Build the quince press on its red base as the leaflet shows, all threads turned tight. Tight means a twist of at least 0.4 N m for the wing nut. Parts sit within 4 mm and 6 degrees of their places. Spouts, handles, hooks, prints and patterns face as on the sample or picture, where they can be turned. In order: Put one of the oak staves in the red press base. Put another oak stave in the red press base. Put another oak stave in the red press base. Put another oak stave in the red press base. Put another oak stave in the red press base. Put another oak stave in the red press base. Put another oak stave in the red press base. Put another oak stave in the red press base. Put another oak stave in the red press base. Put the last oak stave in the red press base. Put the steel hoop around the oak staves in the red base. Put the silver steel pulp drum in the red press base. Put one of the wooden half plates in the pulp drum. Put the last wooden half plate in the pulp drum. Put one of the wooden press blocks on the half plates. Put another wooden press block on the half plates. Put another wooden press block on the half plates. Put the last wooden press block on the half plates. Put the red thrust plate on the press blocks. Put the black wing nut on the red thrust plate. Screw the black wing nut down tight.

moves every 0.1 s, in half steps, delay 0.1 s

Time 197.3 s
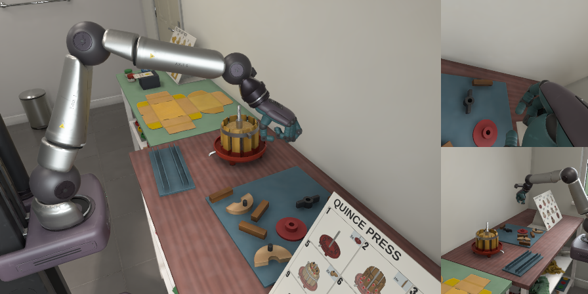C531 R530614441499600493598500482015t517526606i517568608m506543574r490540566l478539559e417543447

hold
hold
R500500500
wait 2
R498500498
hold
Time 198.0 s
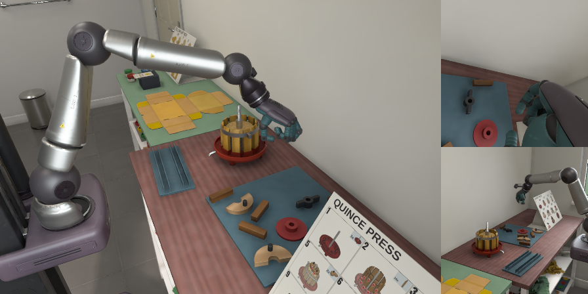C531 R531614441499600493598500482015t517526606i517568608m506543574r490540566l478539559e417543447

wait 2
B500503500
B498512500
B496525500
B494538500
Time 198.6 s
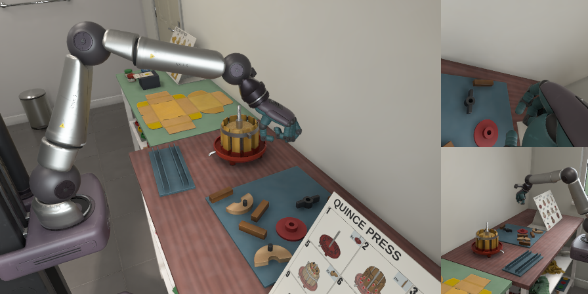C531 R530615442499600493598500482015t517526606i517568608m506543574r490540566l478539559e416543449

B493549500
B491557500
B490561500
B490562500
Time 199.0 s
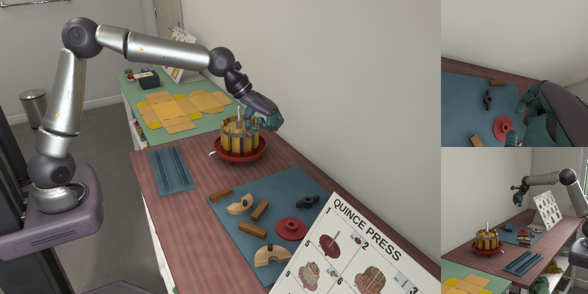C531 R520614459499600493598500482015t517526606i517568608m506543574r490540566l478539559e406543466

B491561501
B491557501
B492550500
B494540500
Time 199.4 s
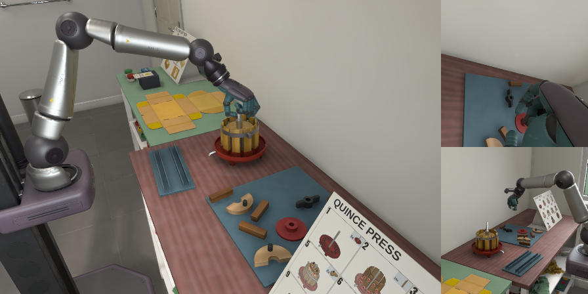C531 R506614483499600493598500483015t517526606i517568608m506543574r490540566l478539559e392543489

B496529500
B498516500
hold
hold
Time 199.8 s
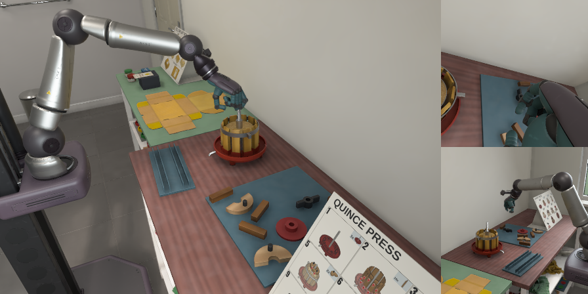C531 R499614495499600493598500482015t517526606i517568608m506543574r490540566l478539559e385543501

hold
hold
hold
hold
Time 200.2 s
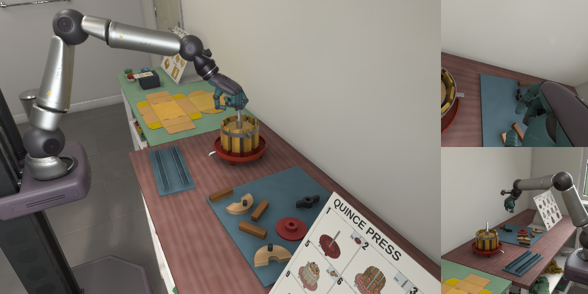C531 R499614494499600493598500482015t517526606i517568608m506543574r490540566l478539559e385543501

hold
R502498482498500500500
R506498461494498501500
R516498430490498501500
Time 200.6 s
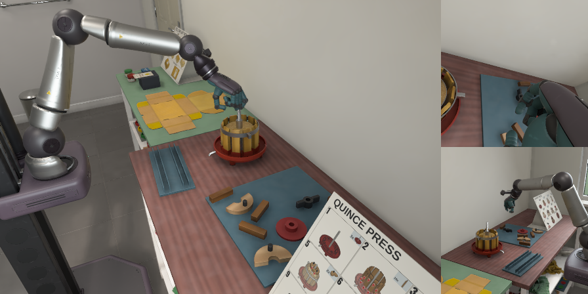C531 R499614494499600493598500482015t517526606i517568608m506543574r490540566l478539559e385543501

R521500404486496503500
R525500383482496504500
R527500375480494504500
R528500371480494502500
